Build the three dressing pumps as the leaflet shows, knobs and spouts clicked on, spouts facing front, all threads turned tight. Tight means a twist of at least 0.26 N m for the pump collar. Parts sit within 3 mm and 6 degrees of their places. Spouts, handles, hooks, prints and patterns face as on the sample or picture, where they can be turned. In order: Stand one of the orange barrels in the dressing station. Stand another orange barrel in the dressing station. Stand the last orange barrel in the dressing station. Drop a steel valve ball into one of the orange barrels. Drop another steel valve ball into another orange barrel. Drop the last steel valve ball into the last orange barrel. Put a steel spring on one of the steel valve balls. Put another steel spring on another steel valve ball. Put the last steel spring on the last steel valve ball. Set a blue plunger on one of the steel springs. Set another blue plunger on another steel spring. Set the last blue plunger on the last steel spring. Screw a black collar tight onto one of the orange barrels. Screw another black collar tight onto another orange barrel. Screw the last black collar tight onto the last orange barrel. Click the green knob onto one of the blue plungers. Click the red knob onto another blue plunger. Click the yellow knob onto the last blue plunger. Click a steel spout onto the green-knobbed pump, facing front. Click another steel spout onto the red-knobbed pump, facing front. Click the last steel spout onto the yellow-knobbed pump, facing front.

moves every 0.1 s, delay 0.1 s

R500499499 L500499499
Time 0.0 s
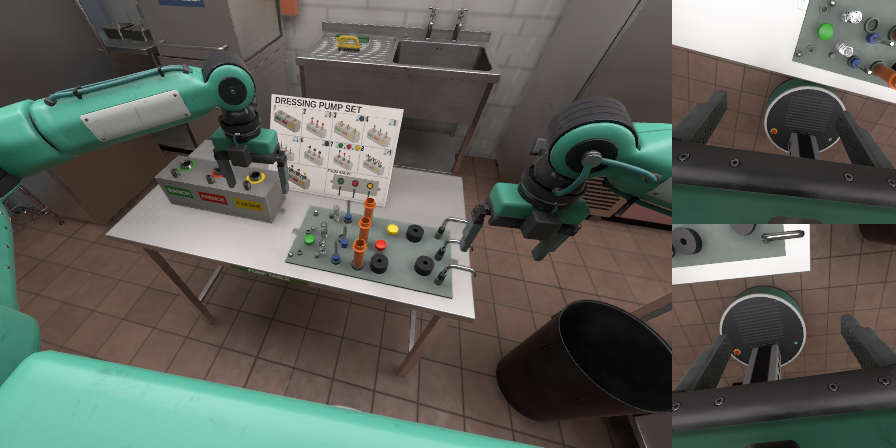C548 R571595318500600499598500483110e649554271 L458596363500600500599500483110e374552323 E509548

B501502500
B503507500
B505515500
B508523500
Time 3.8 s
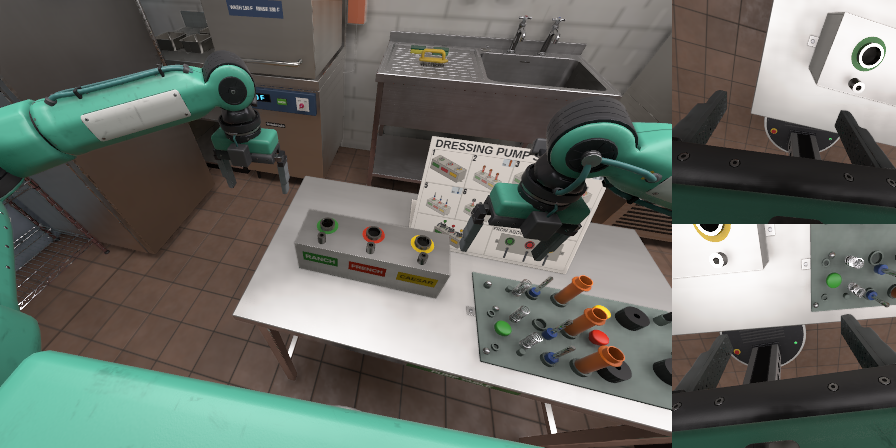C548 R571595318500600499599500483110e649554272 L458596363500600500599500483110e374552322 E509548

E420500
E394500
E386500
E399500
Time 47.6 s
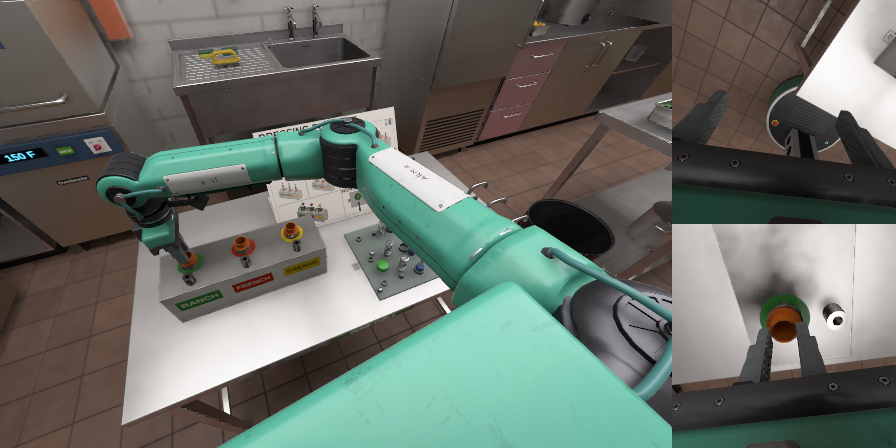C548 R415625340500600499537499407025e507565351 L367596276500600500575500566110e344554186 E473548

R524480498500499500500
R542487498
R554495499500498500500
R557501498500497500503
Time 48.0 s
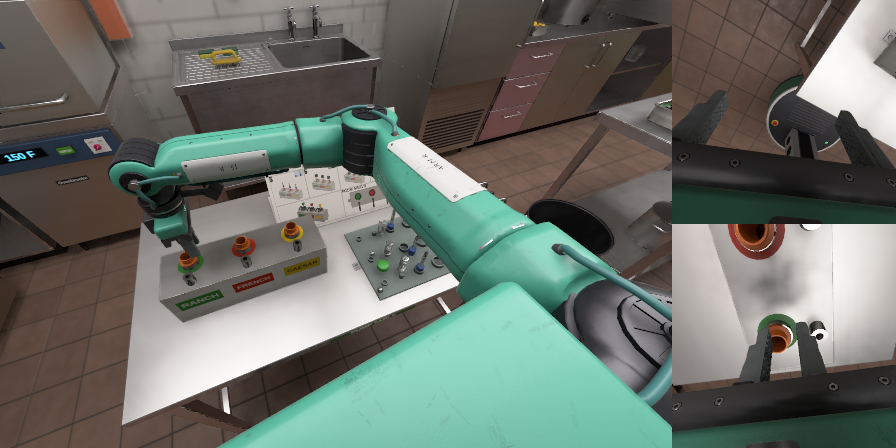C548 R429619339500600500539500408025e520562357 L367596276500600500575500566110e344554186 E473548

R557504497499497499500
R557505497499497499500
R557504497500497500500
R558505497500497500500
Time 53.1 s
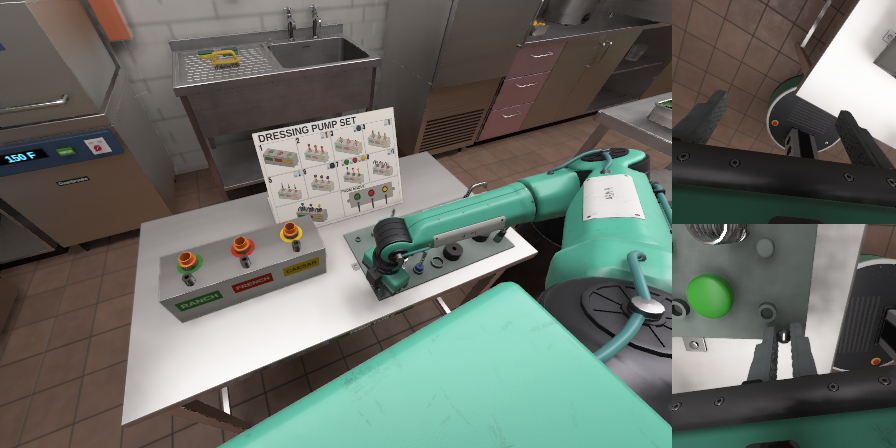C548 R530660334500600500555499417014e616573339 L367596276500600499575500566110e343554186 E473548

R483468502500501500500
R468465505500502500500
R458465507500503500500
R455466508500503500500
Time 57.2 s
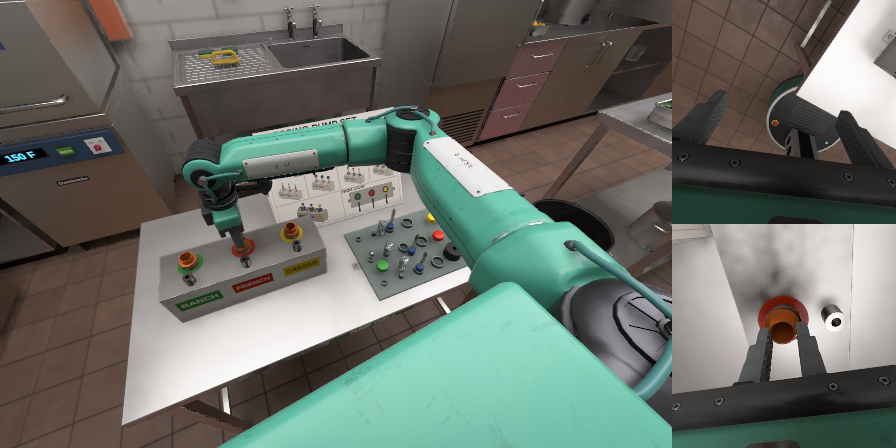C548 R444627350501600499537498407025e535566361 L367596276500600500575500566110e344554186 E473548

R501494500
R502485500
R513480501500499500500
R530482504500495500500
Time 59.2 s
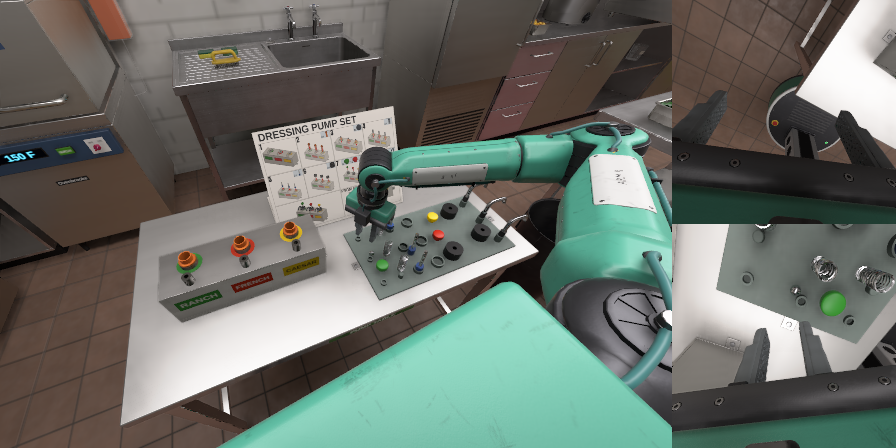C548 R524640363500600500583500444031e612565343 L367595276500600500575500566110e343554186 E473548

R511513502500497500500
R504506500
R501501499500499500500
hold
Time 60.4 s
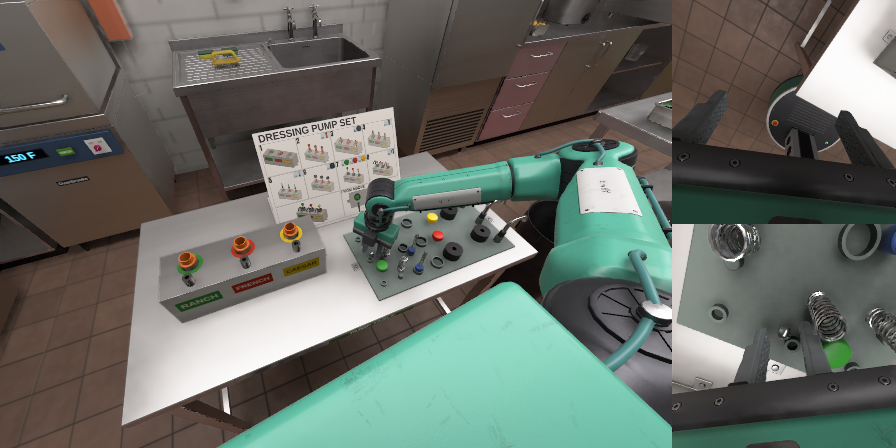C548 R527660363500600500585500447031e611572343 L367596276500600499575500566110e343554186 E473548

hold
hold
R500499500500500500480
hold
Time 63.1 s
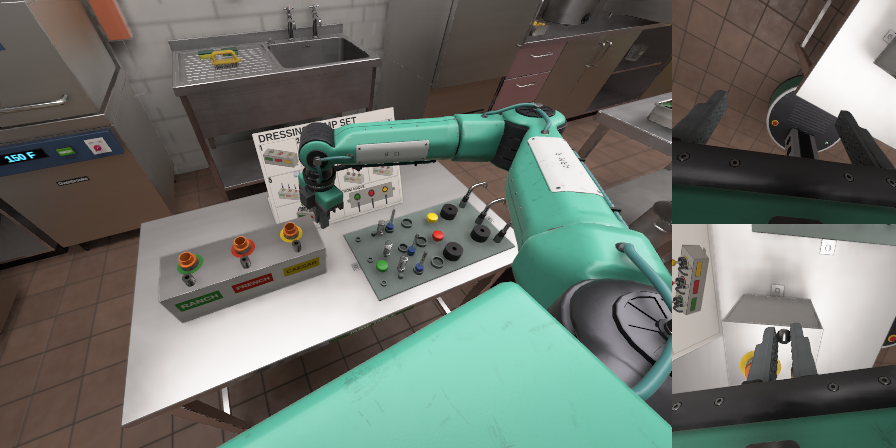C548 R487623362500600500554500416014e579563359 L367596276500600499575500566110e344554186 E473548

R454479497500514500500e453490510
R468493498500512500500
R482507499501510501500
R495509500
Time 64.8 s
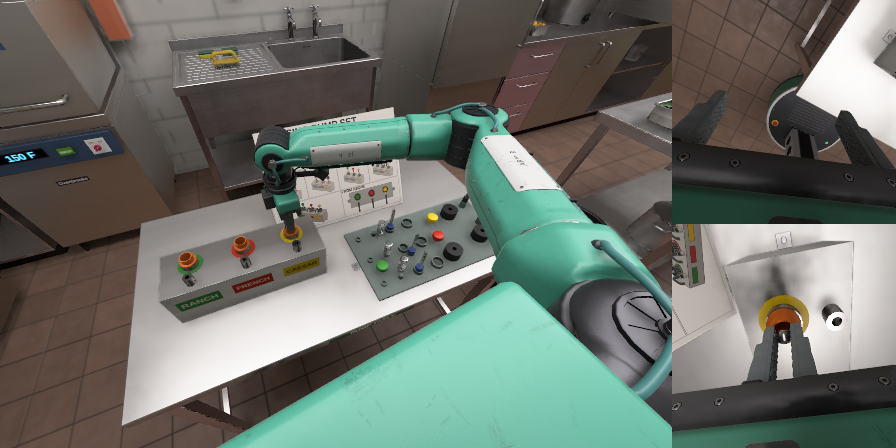C548 R472627362501600499537498407014e564565362 L367596276500600500575500566110e344554186 E473548

hold
hold
R501499500
R501494500
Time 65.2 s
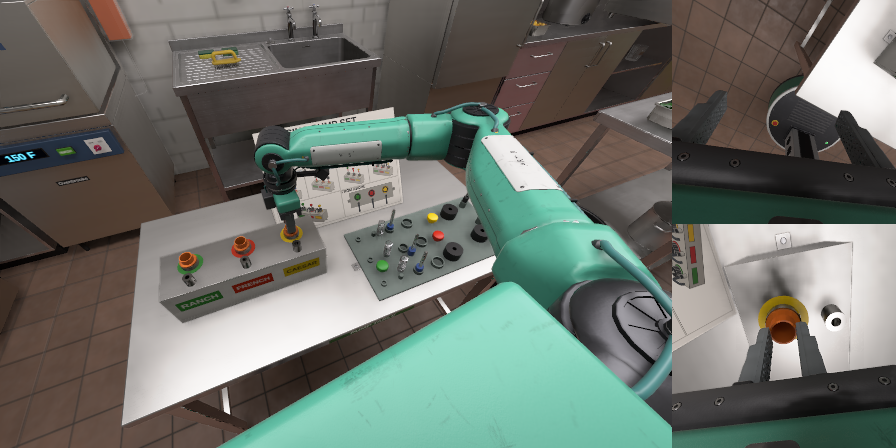C548 R472627362501600499537498407025e564565362 L367596276500600500575500566110e344554186 E473548

R502484500
R513481504
R530489510
R545499514500500500504
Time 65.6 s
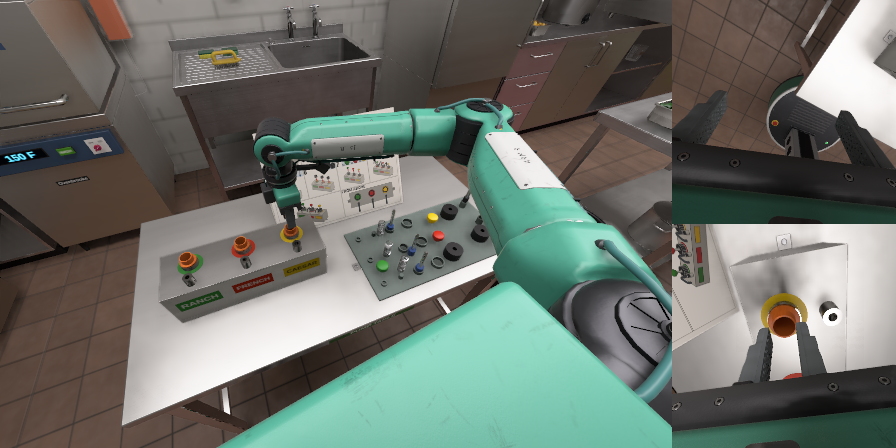C548 R476621363501600499537498407025e570562361 L367596276500600500575500566110e344554186 E473548

R550508516
R551512516
R550513516501500500500e543501486
R550513517501500500504e542500484
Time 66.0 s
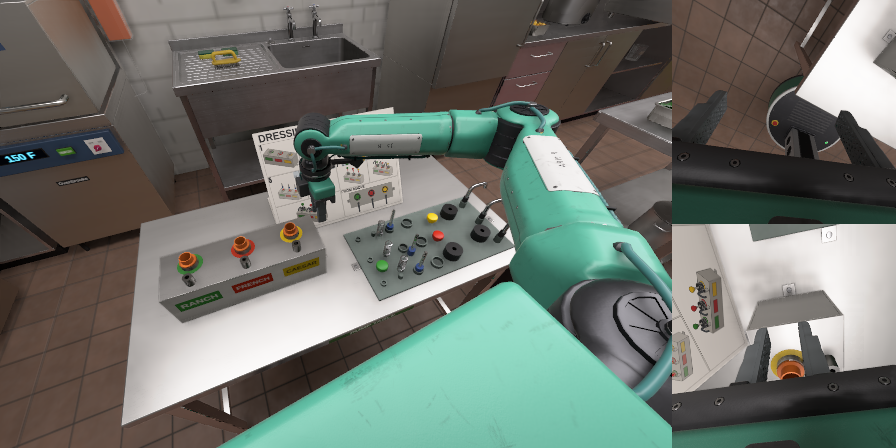C548 R496625369501600499537498407029e589563356 L367596276500600500575500566110e343554186 E473548

R550513517e538502483
R549513516e536502482
R550514516e537500480
R549514516501500501504
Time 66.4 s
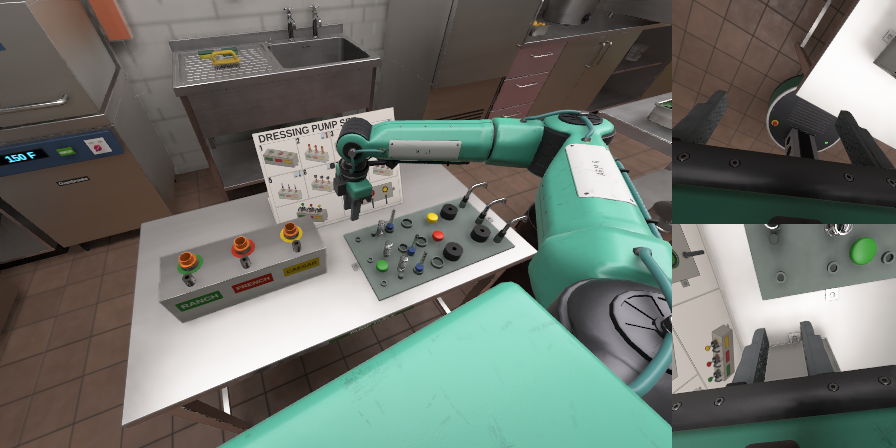C548 R517631377501600499537499407033e606563348 L367596276500600500575500566110e343554186 E473548

R548515516
R538516513
R522518507
R509515502
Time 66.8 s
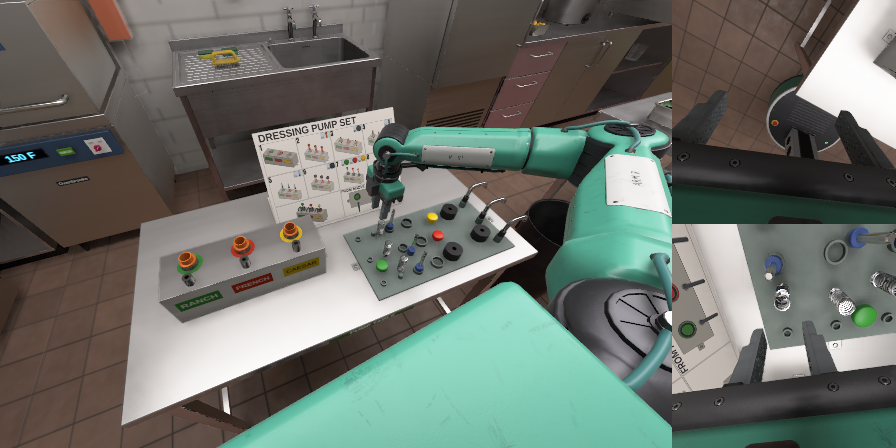C548 R533637382499600500537500407037e614564342 L366596276500600500575500566110e343554186 E473548

R502507500
R500501499
hold
hold
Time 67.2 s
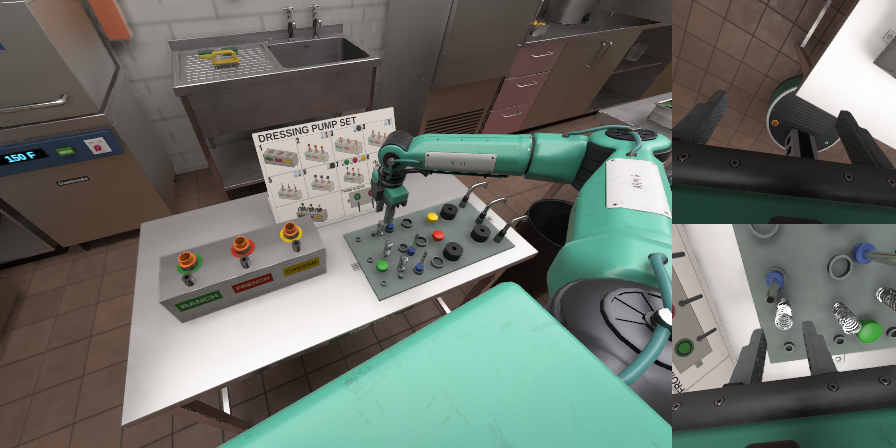C548 R535641383500600500537500407037e615565341 L367596276500600499575500566110e343554186 E473548

R500506500
R500513500
R500517500
R500516499
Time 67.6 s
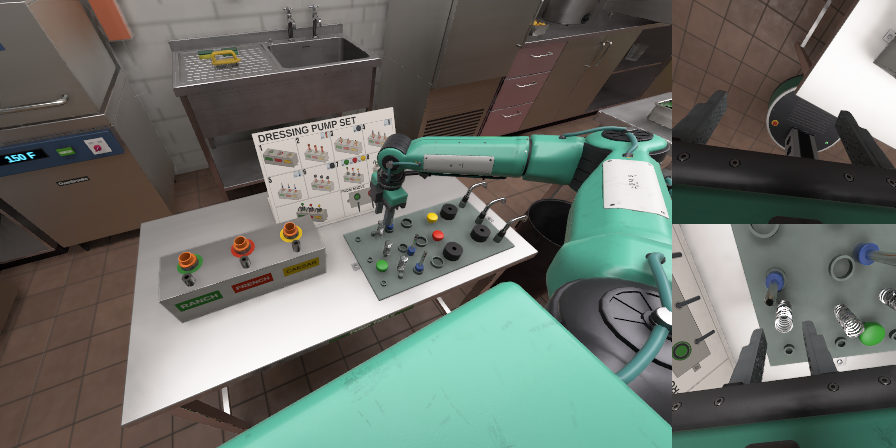C548 R535645383500600500537500407037e614567341 L367596276500600499575500566110e343554186 E473548

R500513499
R500509499
R500505499
hold
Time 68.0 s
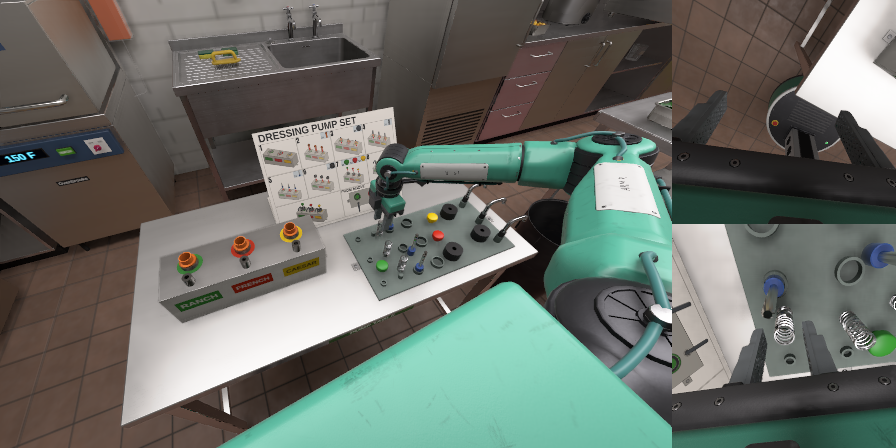C548 R535650383500600500537500407037e613568342 L367596276500600499575500566110e343554186 E473548

hold
R500499499500500500480
hold
hold
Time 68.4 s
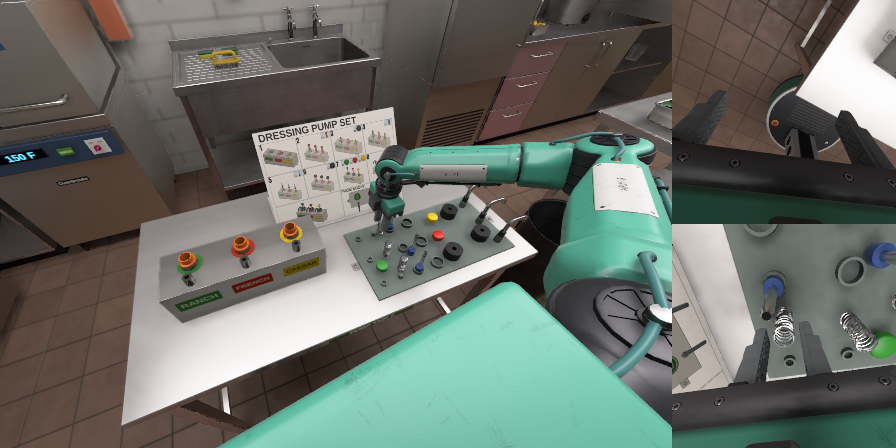C548 R535650383500600500537500407019e613568342 L367596276500600499575500566110e343554186 E473548

hold
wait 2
R501489499
R501477499
R501463500
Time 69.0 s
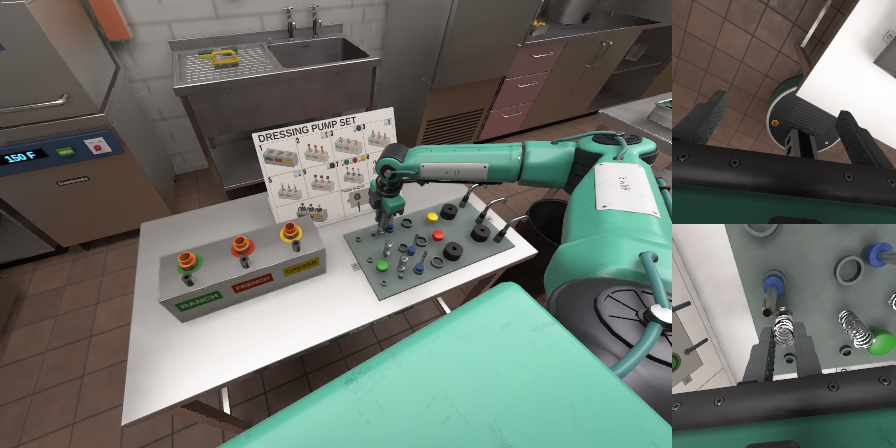C548 R535647383500600500537500407019e614568341 L367596276500600499575500566110e343554186 E473548

R500454499e503485499
R496448498e501482501
R490451495
R475462490
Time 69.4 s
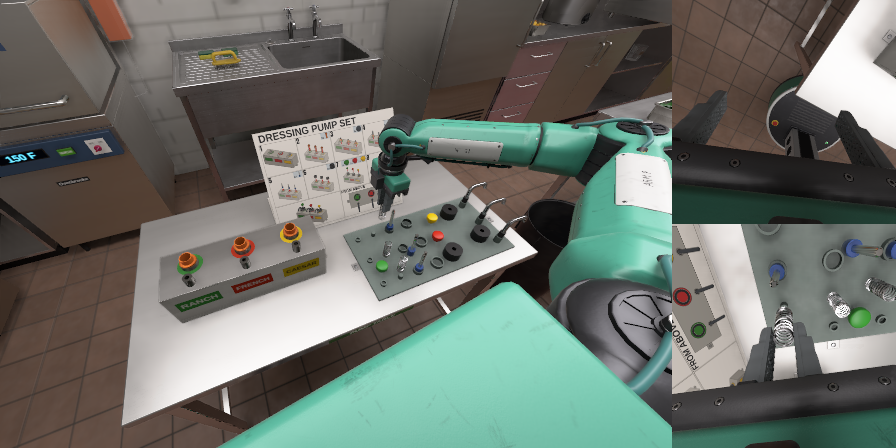C548 R534628383500600500537500407019e616562341 L367596276500600499575500566110e343554186 E473548

R460475484
R452485481
R450488481
R450488480
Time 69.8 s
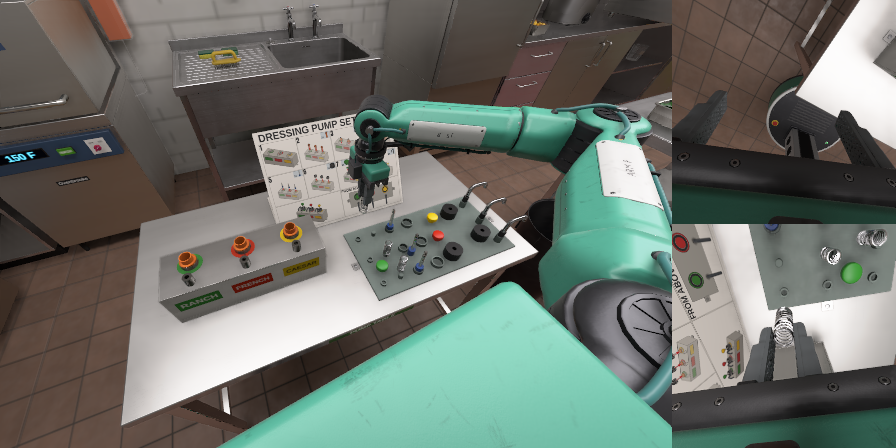C548 R514618376500600500537500407019e603560349 L367596276500600499575500566110e343554186 E473548

R451488480e457496521
R452489480e455496519
R451489480e455497517
R450490480e453498515
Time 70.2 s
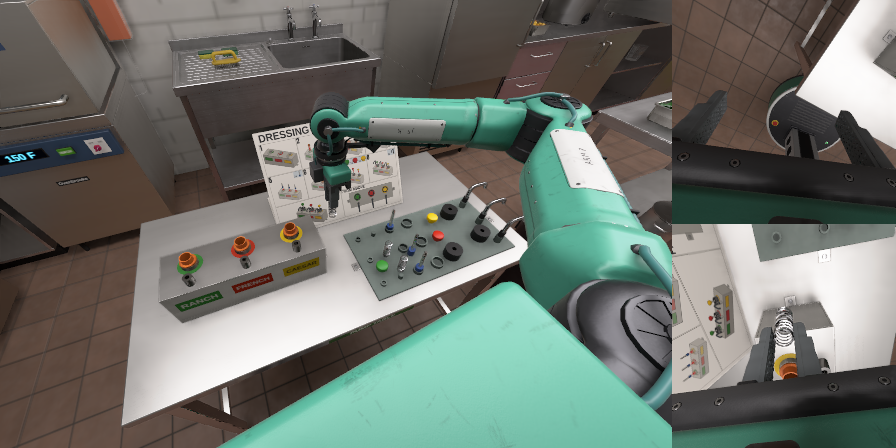C548 R493614368500600500537500407019e585559358 L367596276500600499575500566110e344554186 E473548

R450491480e451496513
R451492480e450495511
R451493480
R450492480
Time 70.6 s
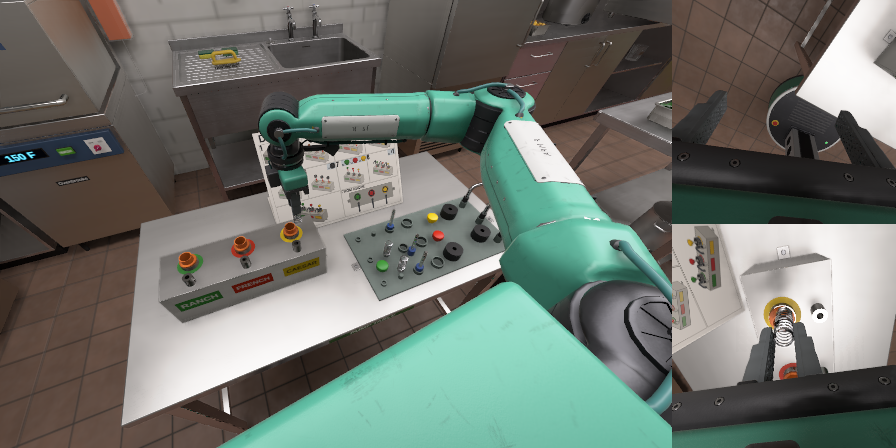C548 R472610360501600500537500407019e564556362 L367596276500600499575500566110e344554186 E473548

R450494480
R451494480
R452495481
R451495480
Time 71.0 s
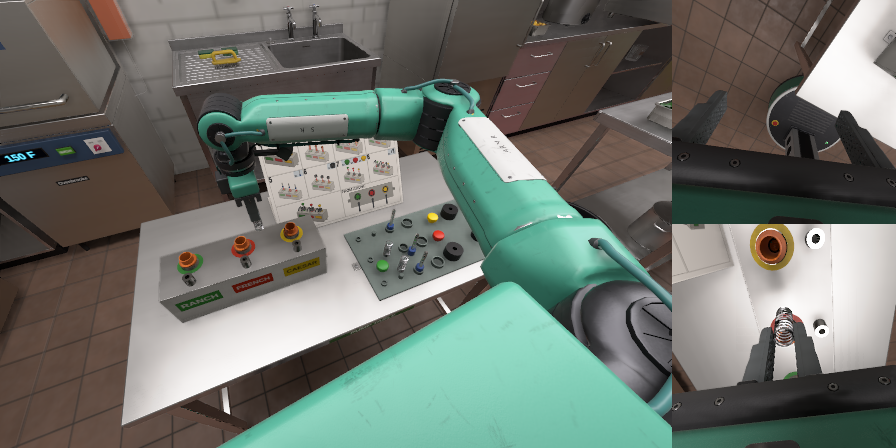C548 R450608352501600500537500407019e542555362 L367596276500600499575500566110e344554186 E473548

R451495480
R451495481
R451495481
R452496481
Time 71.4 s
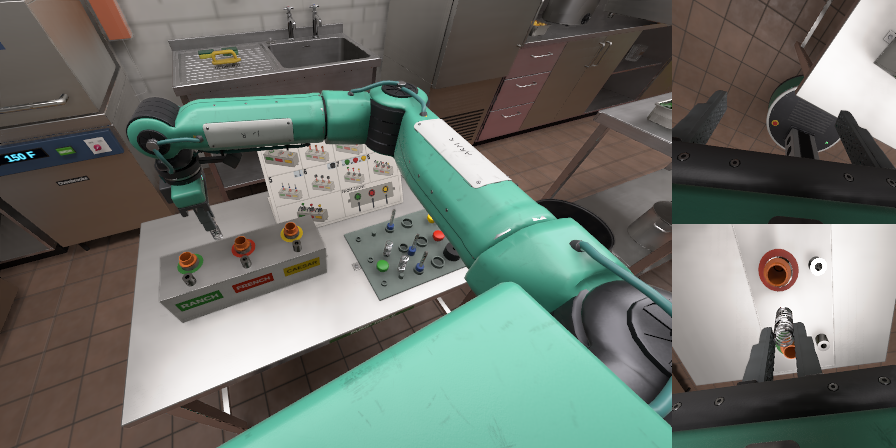C548 R431607346501600500537499407019e525555359 L367596276500600499575500566110e344554186 E473548

R456498482
R470506487
R486513494
R497510499
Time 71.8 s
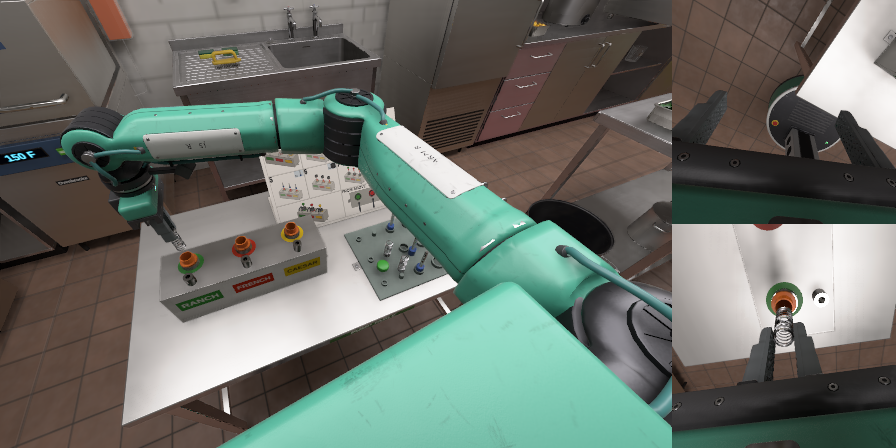C548 R415609339501600500537499407019e507556351 L367596276500600500575500567110e344554186 E473548

R501503500
hold
hold
hold
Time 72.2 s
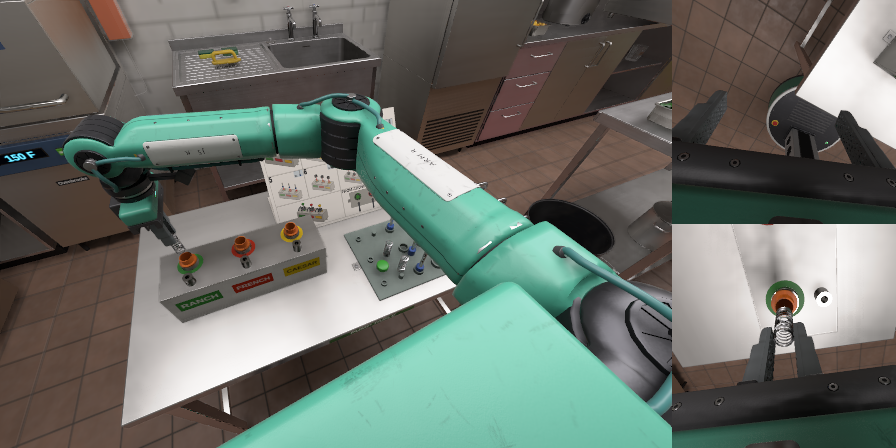C548 R414610339500600500537500407019e506556351 L367596276500600500575500566110e344554186 E473548

hold
hold
R503499500
hold
hold
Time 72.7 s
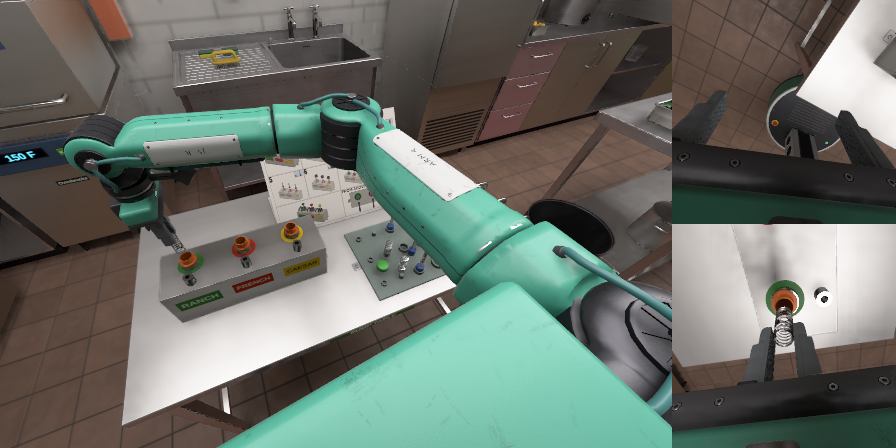C548 R415610339500600500537500407019e507556351 L367596276500600500575500566110e344554186 E473548

hold
R501505499
R501511499
R501513500
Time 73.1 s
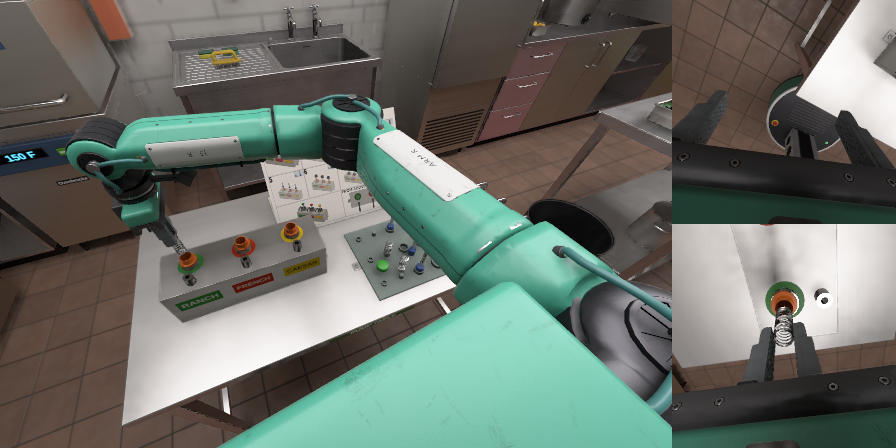C548 R415613339500600500537500407019e506558351 L367596276500600500575500566110e344554186 E473548

R501510500
R501511499
R501513499
R502516500
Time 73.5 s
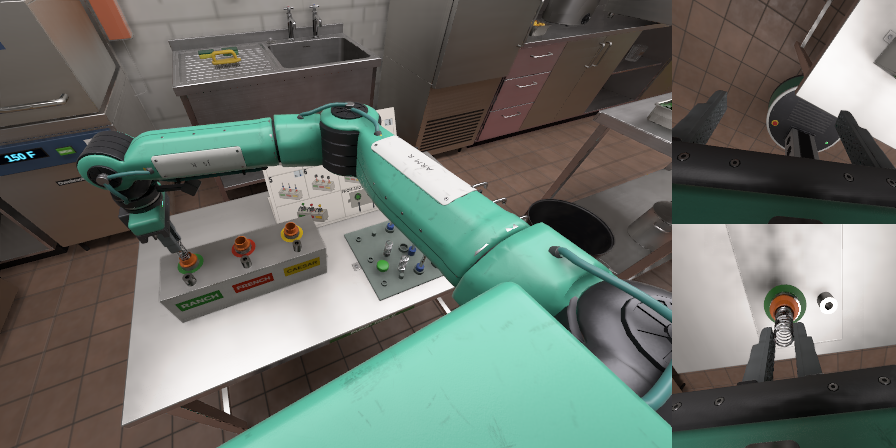C548 R414618339500600500537500407019e506560351 L367596276500600500575500566110e344554186 E473548

R502518500
R502518500
R501515499
R501508499
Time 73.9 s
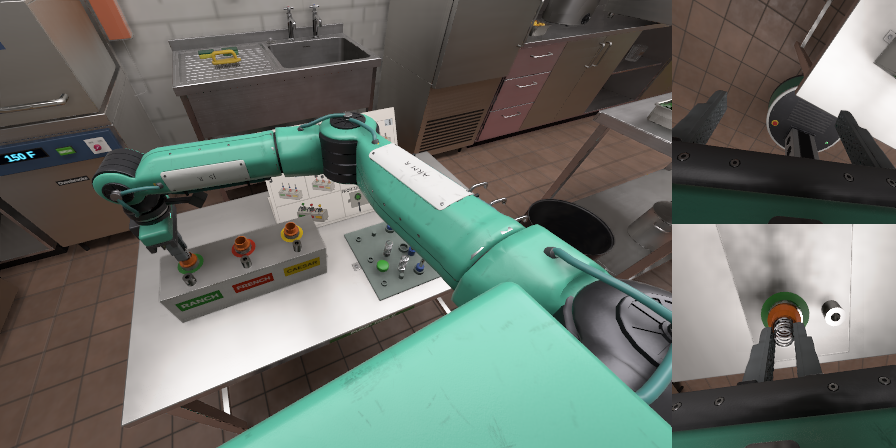C548 R415626339500600500537500407019e506564351 L367596276500600500575500566110e344554186 E473548

hold
hold
hold
R501499500500500500511
hold
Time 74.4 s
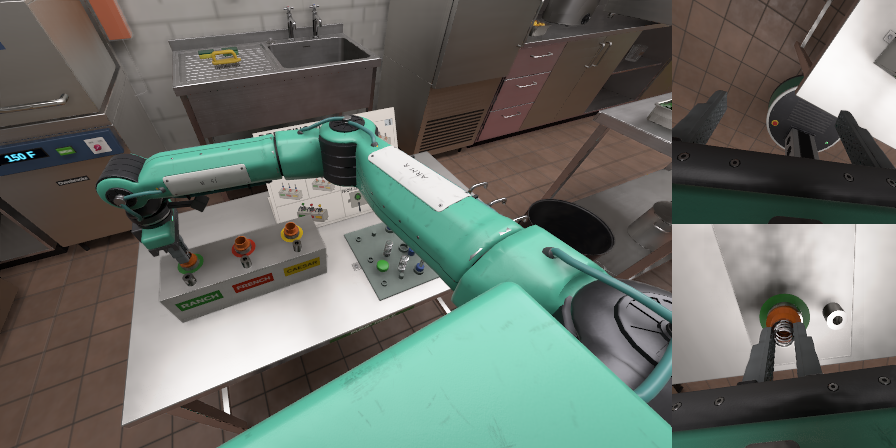C548 R415626339500600500537500407019e506565351 L367596276500600500575500566110e344554186 E473548

hold
hold
R503493500
R504483500
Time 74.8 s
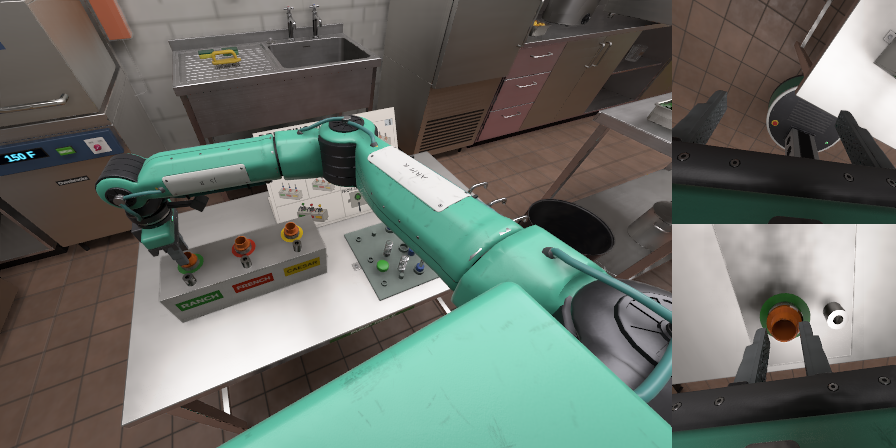C548 R415626339500600500537500407030e506564351 L367596276500600500575500566110e344554186 E473548

R513479502
R531482505
R546490509
R553496511
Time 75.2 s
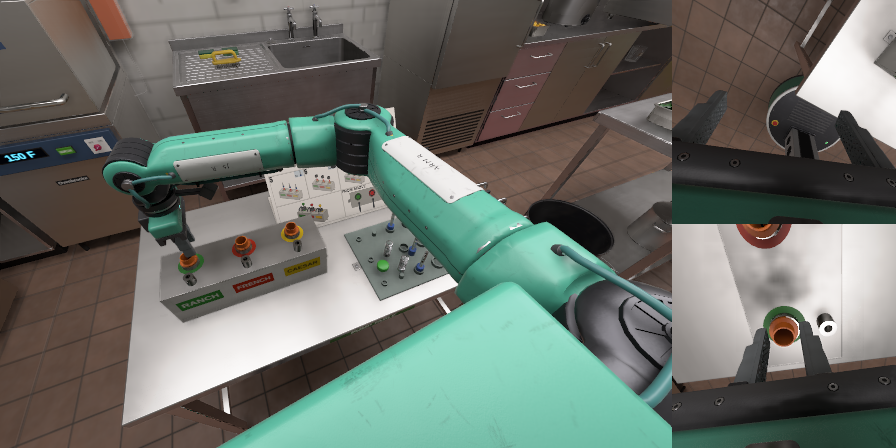C548 R426619342500600500537500407030e517561356 L367596276500600500575500566110e344554186 E473548

R555501511500500500503
R556503510
R555503510
R555503510
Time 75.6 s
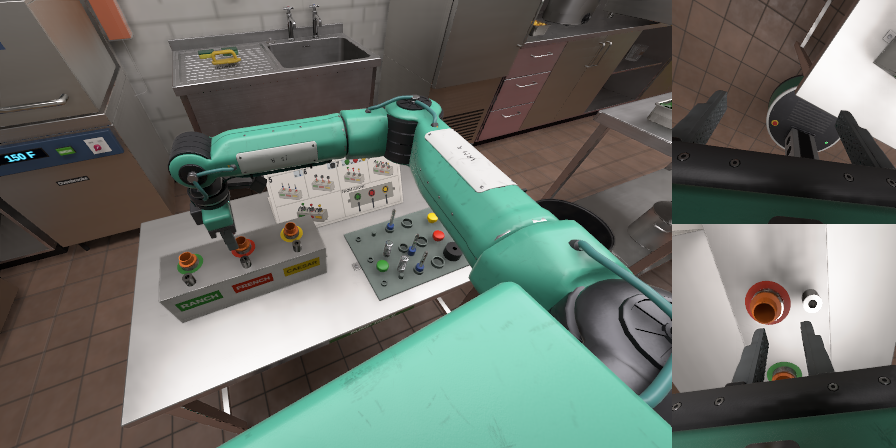C548 R448620346500600501537501407033e539561362 L367596276500600500575500566110e344554186 E473548

R555503511
R554503511e551499501
R554504511499500500503e551498498
R555505510
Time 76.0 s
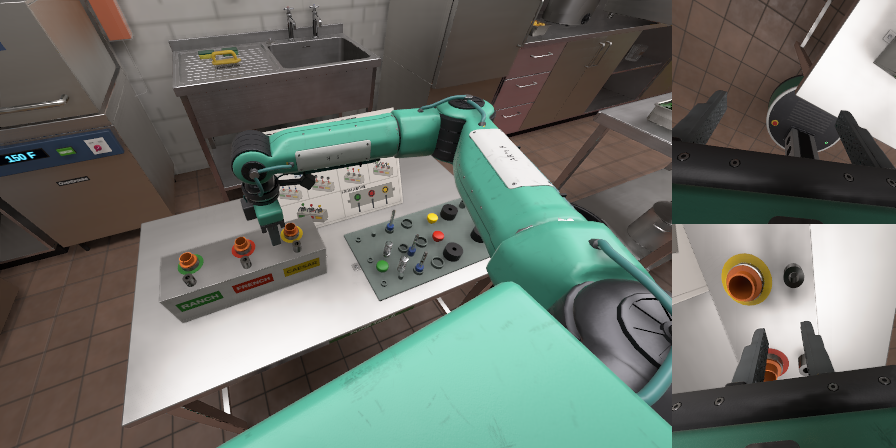C548 R471622350499600500537500407036e563562362 L367597276500600500575500566110e344554186 E473548

R554507510
R554507511
R554509511500500499500
R554510511
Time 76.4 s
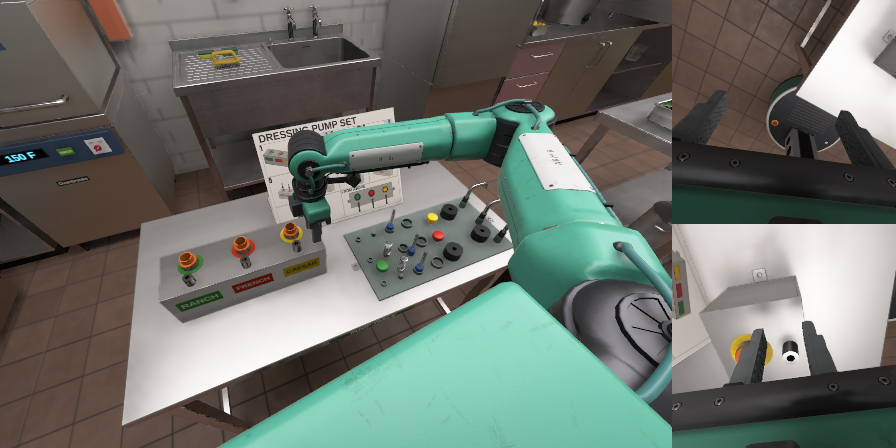C548 R491625354499600500537500407036e580562359 L367596276500600500575500566110e344554186 E473548

R553511511
R553512510
R552512510e546499475
R552512510e544497473
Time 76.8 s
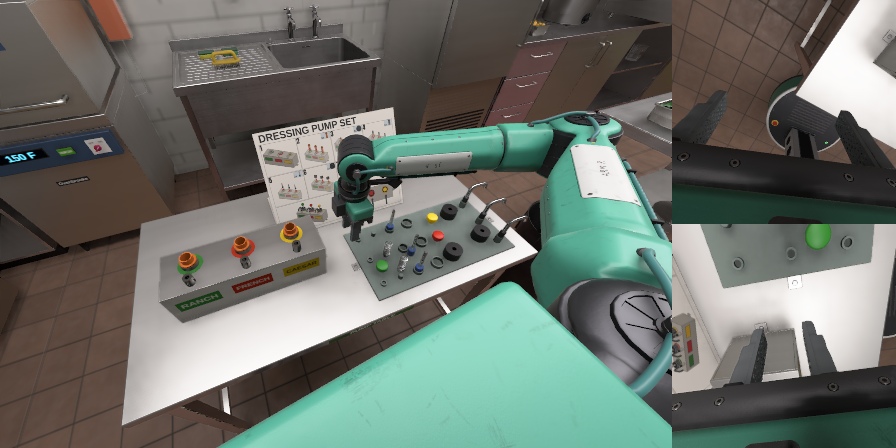C548 R513630359500600500537500407036e602563350 L367596276500600500575500566110e343554186 E473548

R552513510e540498472
R550514510e536498472
R540516508
R524519504
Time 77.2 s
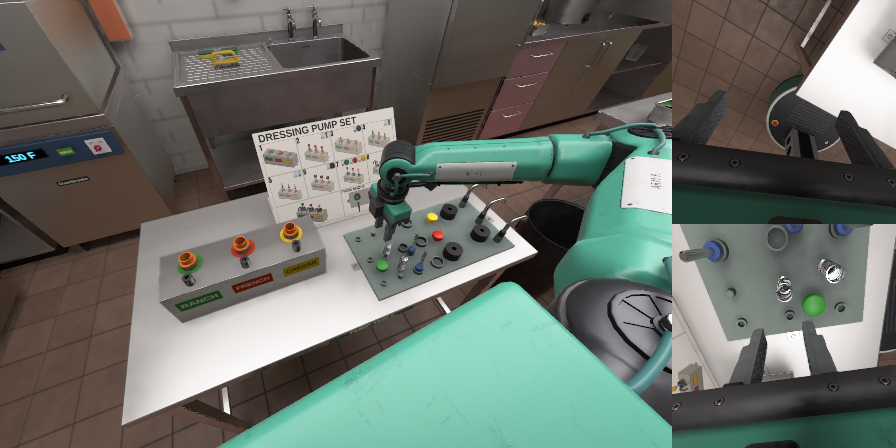C548 R536637363500600500537500407036e621562335 L366596276500600500575500566110e343554186 E473548

R510516501
R502507500
hold
R500499499
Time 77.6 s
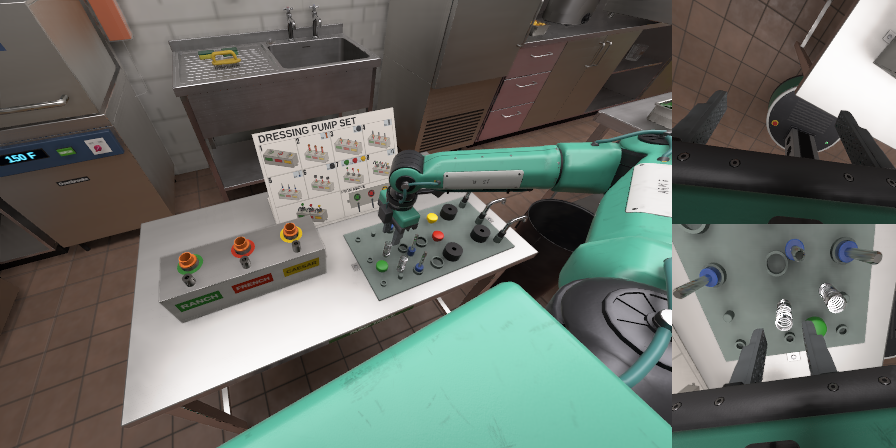C548 R538641364500600500537500407036e623563334 L367596276500600499575500566110e343554186 E473548

hold
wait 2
R499499499
hold
hold
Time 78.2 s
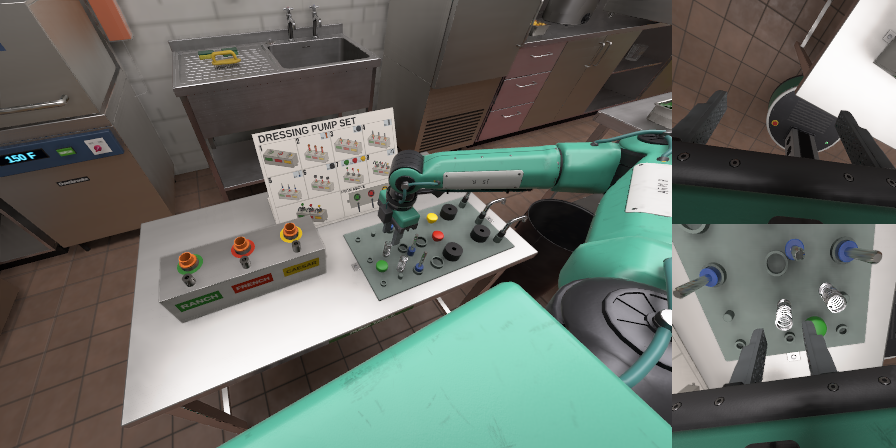C548 R538641364500600500537500407036e622563335 L367596276500600499575500566110e343554186 E473548

hold
R500507499
R500514499
R500517499
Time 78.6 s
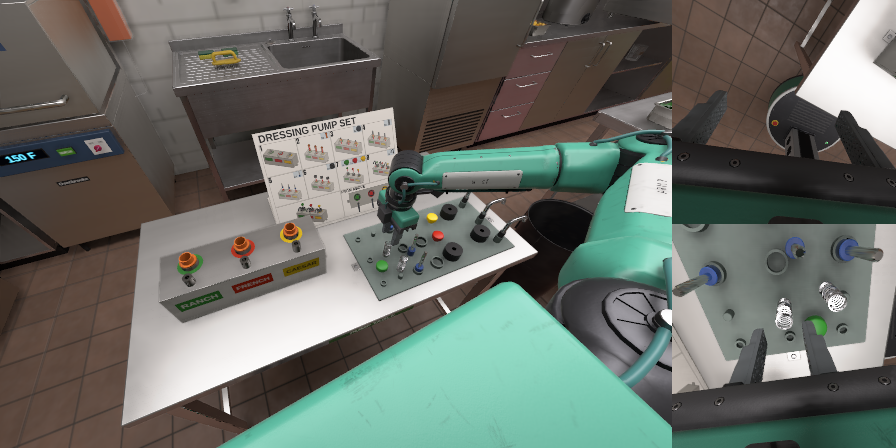C548 R538643364500600500537500407036e622564335 L367596276500600500575500566110e343554186 E473548

R500516500
R501514500
R501510499
hold
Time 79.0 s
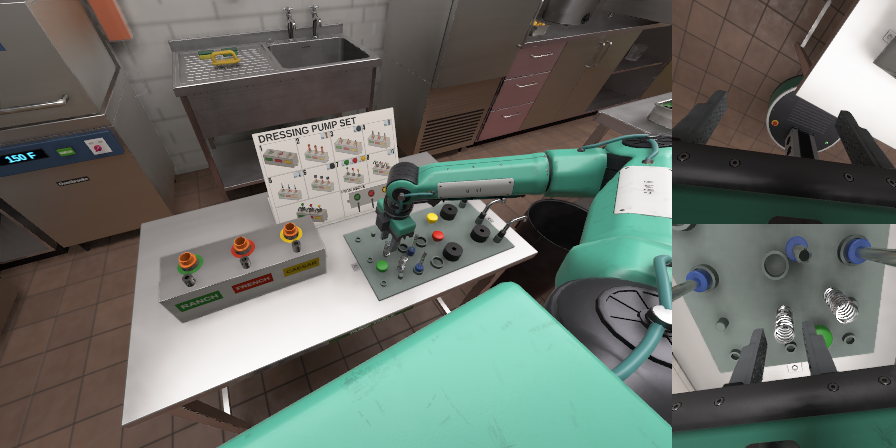C548 R538650364500600500537500407036e621566336 L367596276500600499575500566110e343554186 E473548

R500501499
hold
R500499499500500500480
hold
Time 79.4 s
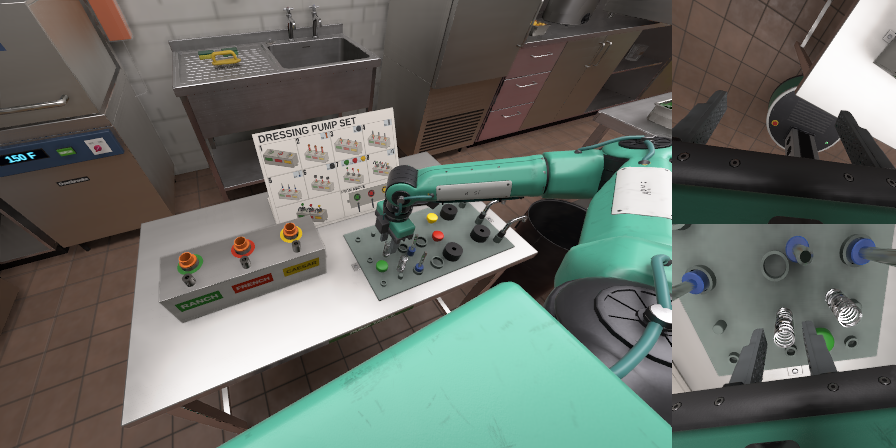C548 R538651364500600500537500407036e621566336 L367596276500600499575500566110e343554186 E473548

hold
hold
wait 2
R501489499
R499478499
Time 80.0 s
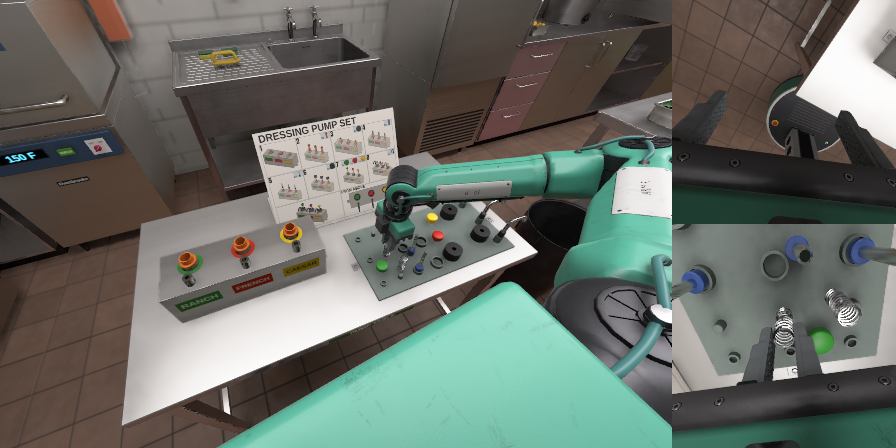C548 R538649364500600500537500407020e621566336 L367596276500600499575500566110e343554186 E473548

R489468498
R478463496
R465464494e476492521
R457468493
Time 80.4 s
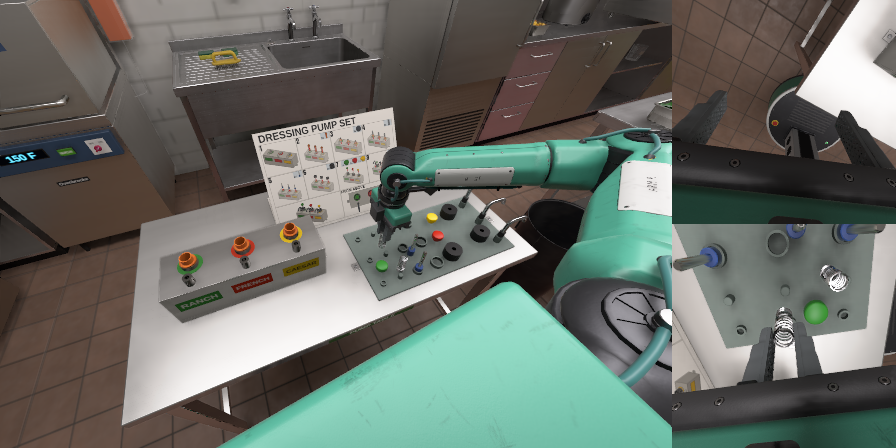C548 R531637363500600500537500407020e619564337 L366596276500600500575500566110e343554186 E473548

R453470492
R452471491
R452471492
R453473492
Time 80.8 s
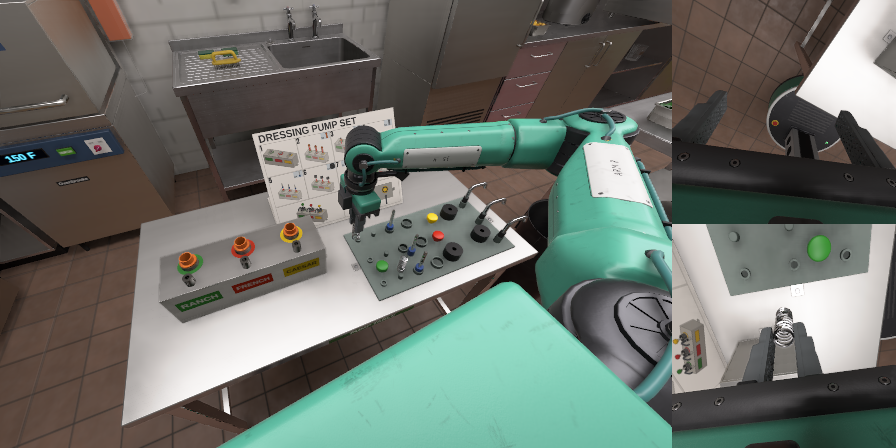C548 R509623360500600500537500407020e600561351 L367596276500600499575500566110e343554186 E473548

R452475492e453490521 Le500501502
R450477492e450488520
R449479491
R449483491
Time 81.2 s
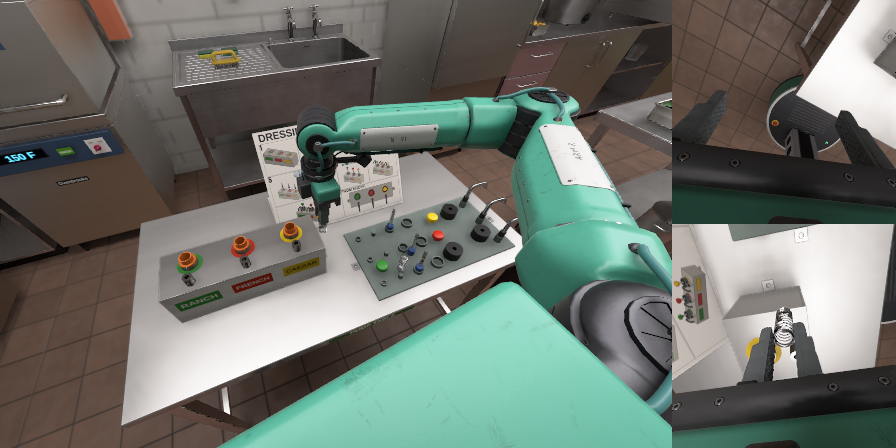C548 R487613357501600500537499407020e579556359 L367596276500600499575500566110e344554186 E473548

R448487491
R448489491
R447490491
R447491491501500501500
